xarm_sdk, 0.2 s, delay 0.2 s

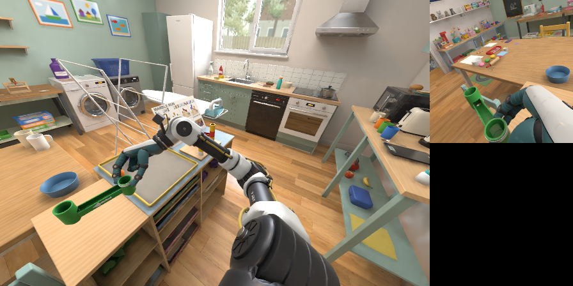R 427 -189 1086, -30 73 -61, 92 38 0, 29, tips 15 23 124, 23 67 126, 6 67 125, -10 43 56, -22 42 51. Base. Head -57 31. Camera 74 -78 1420, 42 -72 -55, -84 -54 6
arm.set_servo_cartesian([427.1, -188.9, 1085.8, -180.0, -52.6, 112.4])
arm.set_gripper_position(259)
arm.move_thumb(14.9, 23.0, 124.2)
arm.move_index(23.4, 67.0, 125.6)
arm.move_middle(6.0, 67.5, 124.9)
arm.move_ring(-10.0, 43.3, 55.7)
arm.move_little(-22.0, 42.0, 50.8)
base.move(0.0, 0.0, 0.0)
head.move(-57.3, 31.4)

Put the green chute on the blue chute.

arm.set_servo_cartesian([427.3, -189.7, 1085.9, -180.0, -52.7, 112.4])
arm.set_gripper_position(128)
arm.move_thumb(16.2, 41.7, 119.3)
arm.move_index(23.0, 57.3, 123.1)
arm.move_middle(5.6, 59.6, 122.0)
arm.move_ring(-10.2, 43.5, 55.6)
arm.move_little(-21.6, 41.9, 50.7)
base.move(13.0, -67.2, -0.1)
